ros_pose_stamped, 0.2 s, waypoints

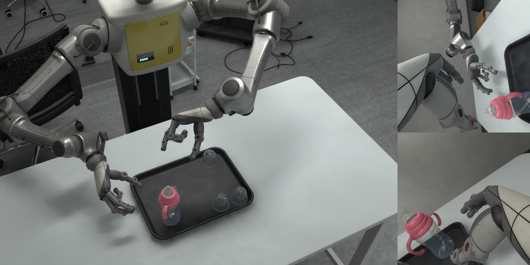R 681 -296 92, 55 71 -44, 79 -61 0, 76, tips 11 5 134, 25 97 135, 7 97 135, -11 43 71. L 688 -146 235, 50 -59 -64, 73 68 -5, 50, tips 11 -6 134, 16 -96 136, 7 -47 80, -11 -43 71. Camera 1475 -445 1207, -62 29 -73, 43 90 -1
right_pose: {position: {x: 0.6813, y: -0.2961, z: 0.0924}, orientation: {x: -0.763, y: -0.373, z: -0.474, w: 0.232}}
right_gripper: {position: 0.0758}
right_thumb: {thumb_x: 0.0111, thumb_y: 0.0049, thumb_z: 0.1336}
right_index: {index_x: 0.0255, index_y: 0.0969, index_z: 0.1355}
right_middle: {middle_x: 0.0071, middle_y: 0.0969, middle_z: 0.1349}
right_ring: {ring_x: -0.0106, ring_y: 0.0431, ring_z: 0.0712}
left_pose: {position: {x: 0.6880, y: -0.1460, z: 0.2346}, orientation: {x: 0.352, y: 0.833, z: -0.190, w: 0.382}}
left_gripper: {position: 0.0495}
left_thumb: {thumb_x: 0.0112, thumb_y: -0.0056, thumb_z: 0.1343}
left_index: {index_x: 0.0160, index_y: -0.0957, index_z: 0.1356}
left_middle: {middle_x: 0.0070, middle_y: -0.0470, middle_z: 0.0800}
left_ring: {ring_x: -0.0108, ring_y: -0.0434, ring_z: 0.0710}

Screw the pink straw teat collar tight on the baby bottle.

finished: true
